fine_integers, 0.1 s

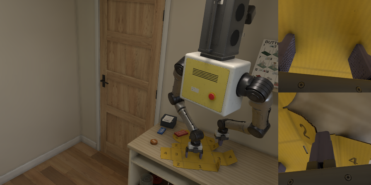R 377 63 64, 1 -1 -100, 70 -71 1, 0. L 143 127 15, 0 0 -100, 70 -71 0, 90. Base. Camera -1137 -660 1076, 62 69 -38, 76 -65 6
37727,6263,6436,28987,11910,86,0,14267,12725,1477,29042,11969,-19,8999,0,0,0

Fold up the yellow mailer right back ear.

35590,8294,7604,29064,11985,42,10,14266,12725,488,29037,11964,-6,9000,-5,10,0
